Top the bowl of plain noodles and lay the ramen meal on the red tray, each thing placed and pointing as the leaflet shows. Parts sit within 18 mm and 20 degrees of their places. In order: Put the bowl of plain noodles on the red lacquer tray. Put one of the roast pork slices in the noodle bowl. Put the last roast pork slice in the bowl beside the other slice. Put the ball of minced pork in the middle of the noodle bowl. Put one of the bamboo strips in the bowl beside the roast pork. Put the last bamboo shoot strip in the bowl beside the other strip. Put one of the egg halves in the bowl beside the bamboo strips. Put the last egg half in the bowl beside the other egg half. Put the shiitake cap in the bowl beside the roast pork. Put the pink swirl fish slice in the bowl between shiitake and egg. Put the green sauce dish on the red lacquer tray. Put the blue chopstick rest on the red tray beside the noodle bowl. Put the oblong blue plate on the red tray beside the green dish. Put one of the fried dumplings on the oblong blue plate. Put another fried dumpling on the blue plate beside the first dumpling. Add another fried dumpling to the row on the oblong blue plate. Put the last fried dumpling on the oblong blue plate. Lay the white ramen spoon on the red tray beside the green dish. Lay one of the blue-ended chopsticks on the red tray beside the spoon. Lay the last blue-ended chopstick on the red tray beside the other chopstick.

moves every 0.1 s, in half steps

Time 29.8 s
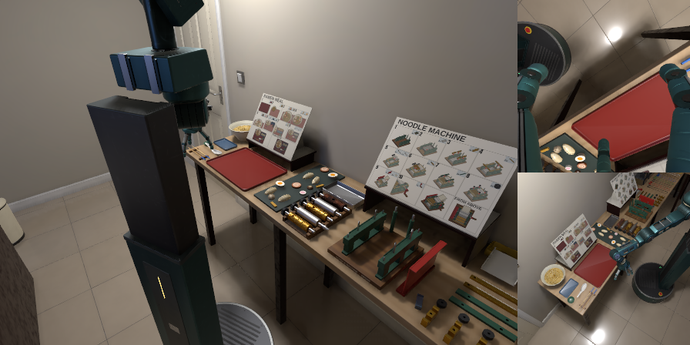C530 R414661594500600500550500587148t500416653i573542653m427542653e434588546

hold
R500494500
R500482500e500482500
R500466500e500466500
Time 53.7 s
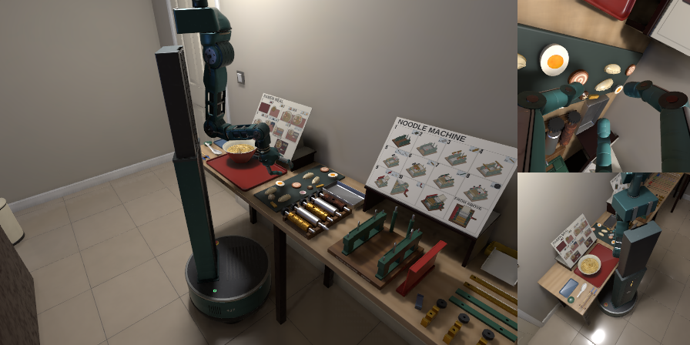C530 R526680570565569532561427531059t500462653i533519653m467519652e443633591

hold
hold
hold
R514506497493482511500 B500500500
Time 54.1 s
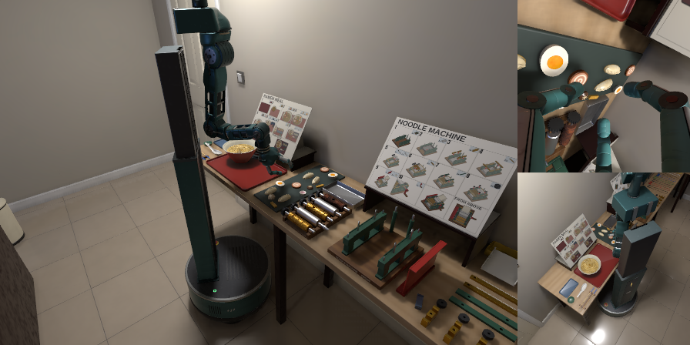C530 R525680570565569532561427531059t500462653i533519653m467519652e443633592

R528514494483460525500
R538516493474442535500
R540516494465432538500
R539516497457426534500
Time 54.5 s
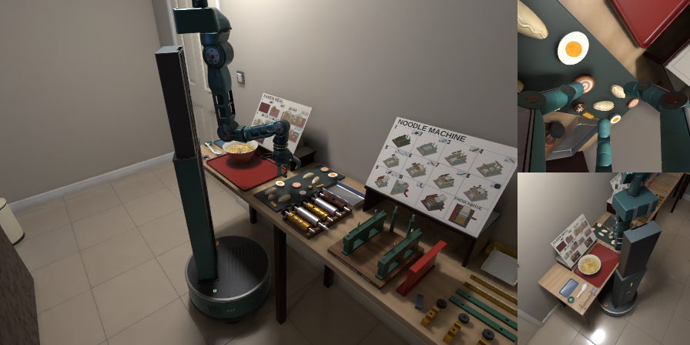C530 R532684569528589536553454572059t500462653i533519653m467519652e461635581

R536516500453426529500
R532516501452430521500
R530516500454436514500
R527516499460448508500
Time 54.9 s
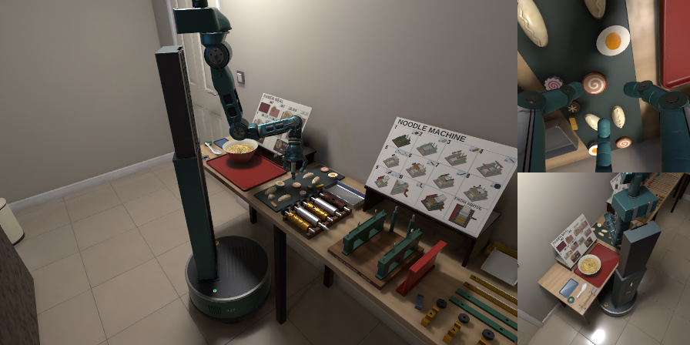C530 R537688568502599514518486597059t500462653i533519653m467519652e474633581

R525514499471460502500
R515508499485478499500
hold
hold
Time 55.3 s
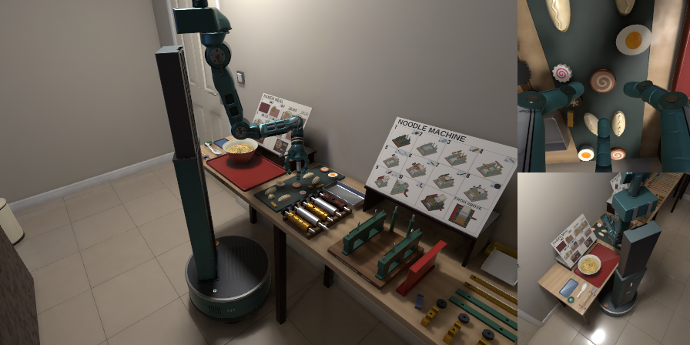C530 R541690567500600500499500600059t500462653i533519653m467519652e475633583

hold
R497526499
R497554497
R497562497
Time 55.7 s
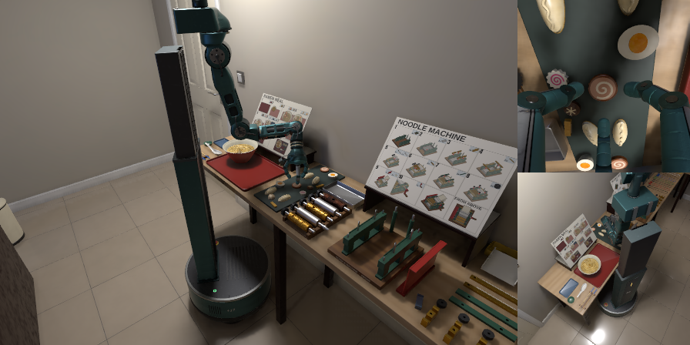C530 R540697567500600500499500600059t500462653i533519653m467519652e475633583

R499556498
R500544500
R500528500
R501512502
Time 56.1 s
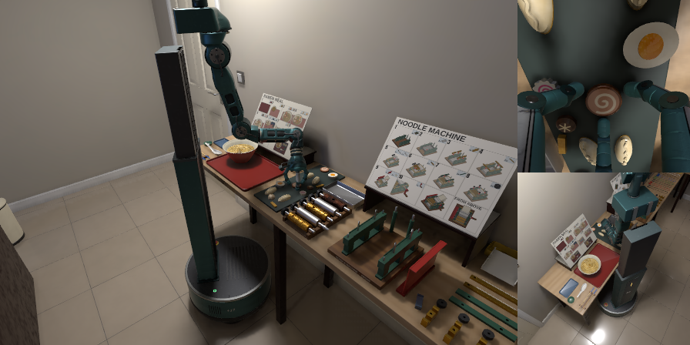C530 R540704567500600500500500600059t500462653i533519652m467519652e476633583

R501508502
hold
hold
R500506500
R500504500500500500500t500503500i498499501m502499501
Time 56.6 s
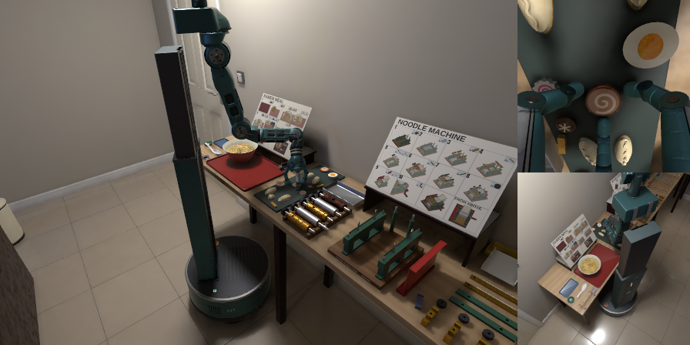C530 R540704567500600500499500600059t500462653i533519652m467519652e476633583

Rt500505500i496498500m504498500
Rt500505500
R500504500t500505500i496497500m505497500
Rt500505500i496498500
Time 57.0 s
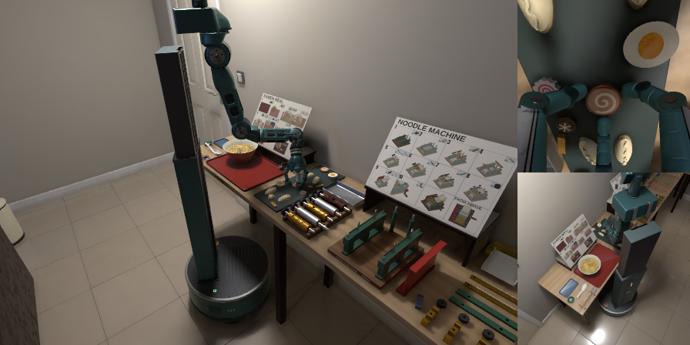C530 R541704567500600500499500600051t500467653i530517652m471517652e476633583

Rt500505500i496498500m504498500
Rt500505500i496498500m504498500
Rt500505500i496498500m504498500
Rt500502500i499499500m502499500
Rt500503498i496498498m504498498
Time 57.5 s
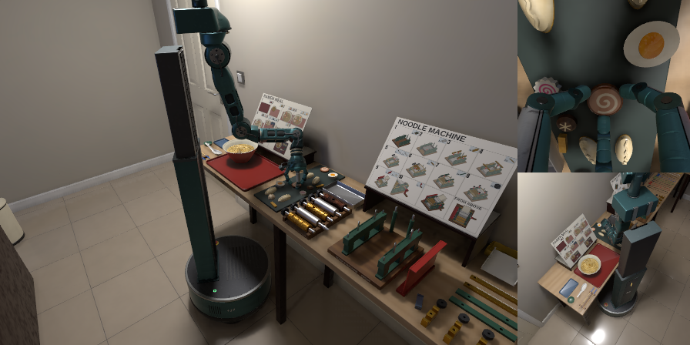C530 R541704567500600500500500600044t500472653i527516653m473515653e476633583

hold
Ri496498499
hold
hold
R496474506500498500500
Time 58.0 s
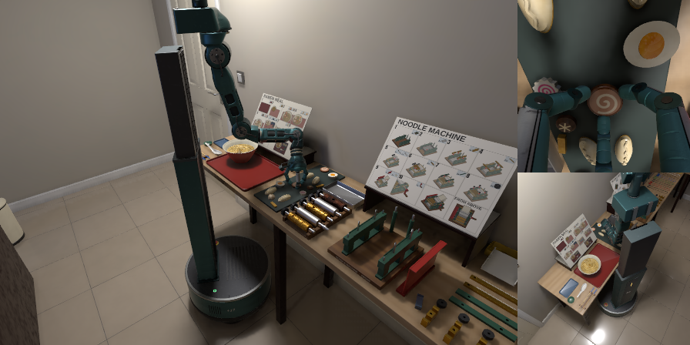C530 R541704567500600500499500600043t500472652i526515652m474515652e476633583

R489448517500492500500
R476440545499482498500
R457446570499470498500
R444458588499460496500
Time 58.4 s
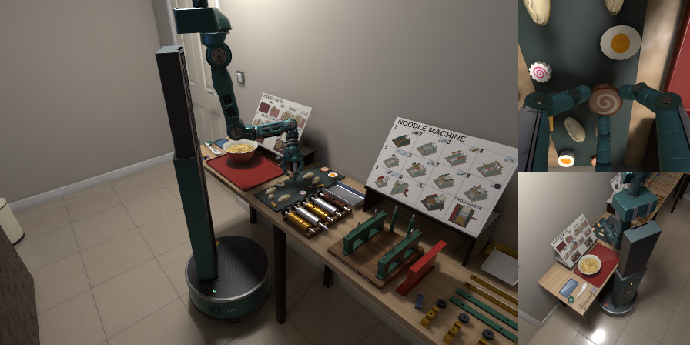C530 R536693576501600500487501599041t500473652i526515652m475515652e467634584

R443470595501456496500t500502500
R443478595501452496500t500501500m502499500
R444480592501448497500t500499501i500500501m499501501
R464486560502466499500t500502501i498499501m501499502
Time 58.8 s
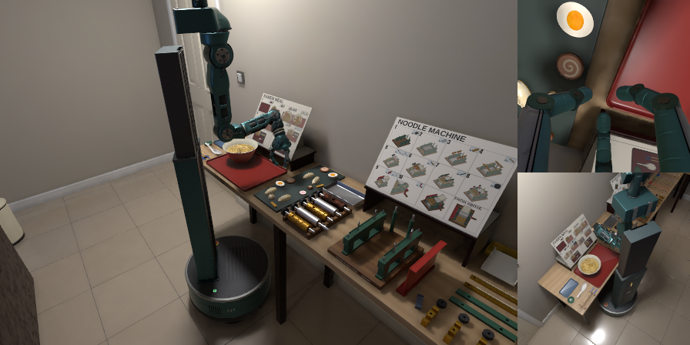C530 R525688593505600499458503591036t500475651i524514651m477513651e455635580

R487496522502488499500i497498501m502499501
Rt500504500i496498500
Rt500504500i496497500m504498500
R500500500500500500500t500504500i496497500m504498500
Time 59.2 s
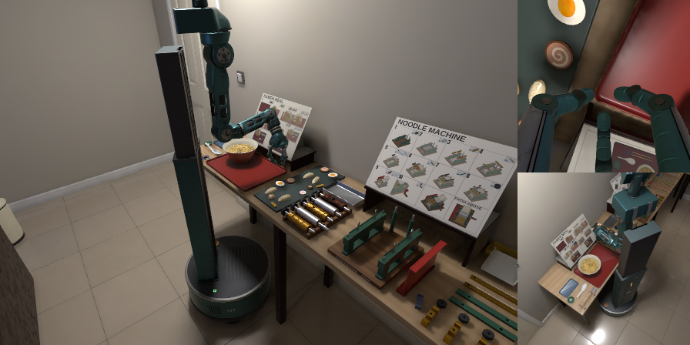C530 R522687598506600500449503586031t500477652i521512652m479512652e453635579

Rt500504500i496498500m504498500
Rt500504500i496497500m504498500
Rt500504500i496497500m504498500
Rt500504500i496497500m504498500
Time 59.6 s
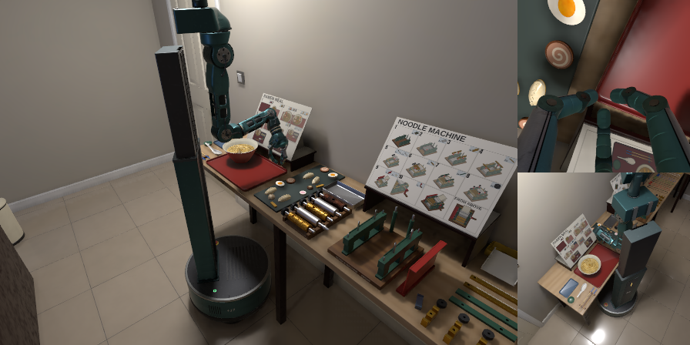C530 R522687598506600500449503586019t500483652i516509653m484510652e453635579

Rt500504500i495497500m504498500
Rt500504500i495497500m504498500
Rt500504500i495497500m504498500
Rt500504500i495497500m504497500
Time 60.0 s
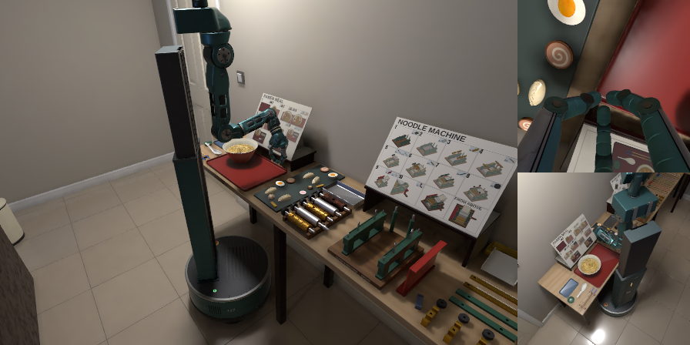C530 R522687598506600500449503586009t500488652i510506653m488507653e453635579

Rt500504500i495497500m504497500
Rt500504500i495497500m505497500
R508494493500498500500t500494500i506504499m496502500
R524484477500492500500t500488500i512507499m490506500
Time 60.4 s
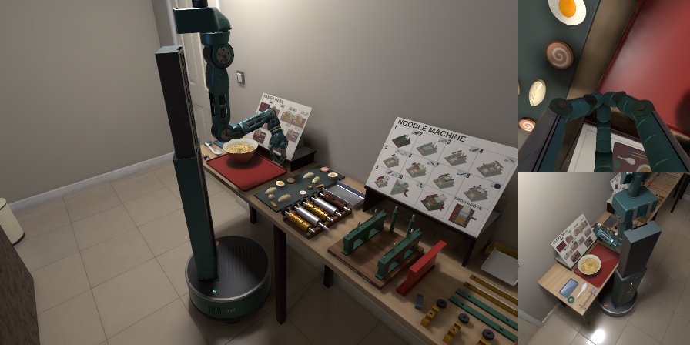C530 R523687598506600500449503586002t500490653i507504653m491505653e453635580

R546482456501486502500t500497500i504502499m498501500
R567492438499478503500t500496500i505503500m496502500
R585502440499472503500t500497500i503502500m497502500
R600508464498466501500t500490500i509505500m491505500
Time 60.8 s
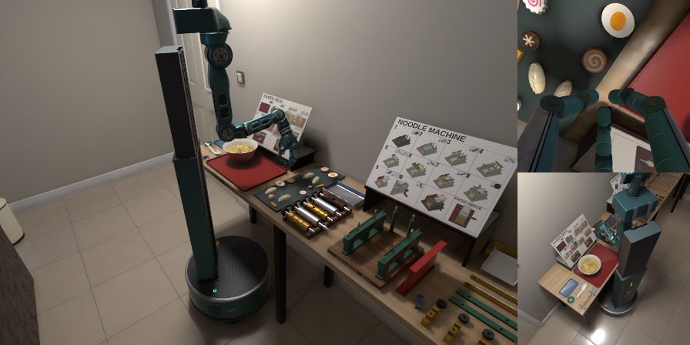C530 R533684588504600501438501579016t500484653i514508652m486508653e459635583

R609510495498464501500t500486500i512507500m488507500
R609510520498462501500t500484500i515509500m485509500
R607510538498462501500t500487500i512507500m488507500
R602510548498464501500t500493500
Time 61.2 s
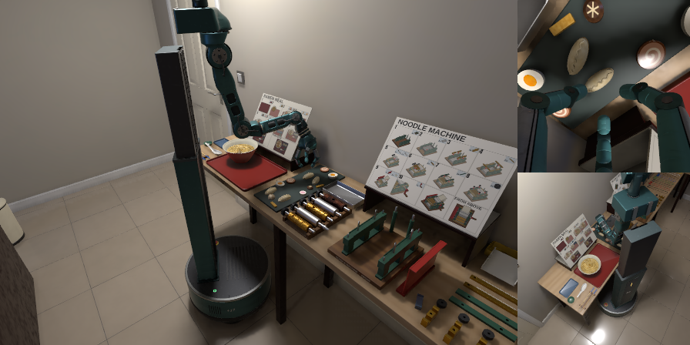C530 R559687589501600501418500557052t500465653i530517652m471517653e479632586

R598510554498466501500
R592508556500470500500
R580506552500476500500
R562506544500484500500
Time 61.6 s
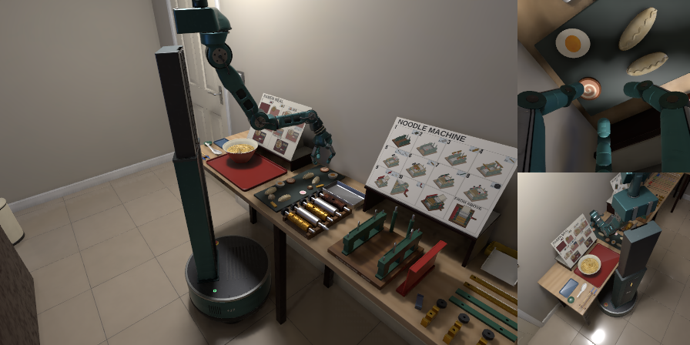C530 R578689600500600500407500538059t500463653i533519652m467519653e498624592

R540504530500490500500
R518500515
hold
R498500501501500497500
